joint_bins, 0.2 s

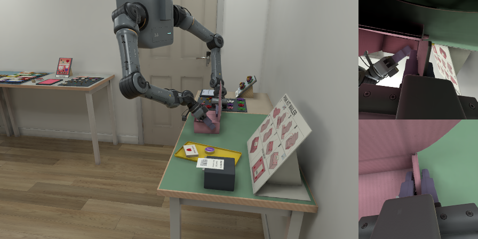R joints 26 33 -92 102 33 -54 41, 409 -55 44, 68 17 -71, 36 -93 12, 15. L joints 49 49 -122 85 26 26 -129, 373 144 38, 27 -88 -39, 96 29 -1, 7. Torso joints 649. Base. Camera 846 -1294 605, -42 83 -37, 89 45 -1

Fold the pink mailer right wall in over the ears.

125 125 128 119 126 135 131 26 128 128 128 128 128 128 128 0 128 128 128 128
